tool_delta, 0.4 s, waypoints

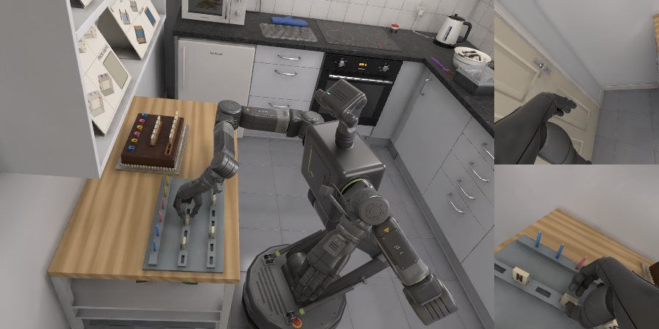R -87 939 825, -3 98 -20, -100 -3 -3, 16, tips 15 31 124, 24 63 125, 6 62 125, -10 40 66, -22 39 60. L 253 741 491, 0 100 1, 75 0 66, 96, tips 15 12 123, 21 -106 124, 4 -106 125, -13 -107 122, -28 -104 102. Base. Camera 999, 8 64 76, 99 -12 0

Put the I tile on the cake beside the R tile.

R496500515500500500484t500508500i500492500m500491500r500500500l500500499 L500500500 B500500500
